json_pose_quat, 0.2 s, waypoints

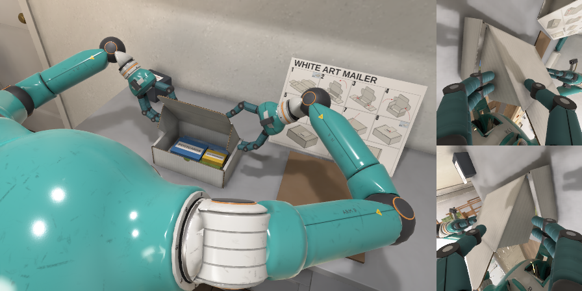R 493 -110 969, 0 78 -63, -32 -60 -73, 78, tips 0 -48 145, 12 46 147, -12 47 147. L 489 115 964, -3 -74 -67, 25 -65 71, 51, tips 0 34 145, 12 -33 146, -12 -34 146. Base. Camera -157 -289 1503, 70 25 -67, 38 -92 5
{"right": {"position": [0.493, -0.110, 0.969], "rotation": [0.424, -0.891, 0.144, 0.070], "gripper": 0.078, "thumb": [0.000, -0.048, 0.145], "index": [0.012, 0.046, 0.147], "middle": [-0.012, 0.047, 0.147]}, "left": {"position": [0.489, 0.115, 0.964], "rotation": [0.402, 0.907, 0.111, -0.065], "gripper": 0.051, "thumb": [0.000, 0.034, 0.145], "index": [0.012, -0.033, 0.146], "middle": [-0.012, -0.034, 0.146]}, "base": [0.000, 0.000, 0.000]}

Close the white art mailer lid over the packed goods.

{"right": {"position": [0.491, -0.116, 0.965], "rotation": [0.468, -0.858, 0.181, 0.105], "gripper": 0.083, "thumb": [0.000, -0.051, 0.145], "index": [0.012, 0.049, 0.146], "middle": [-0.012, 0.049, 0.147]}, "left": {"gripper": 0.048, "thumb": [0.000, 0.033, 0.145], "middle": [-0.012, -0.033, 0.146]}}
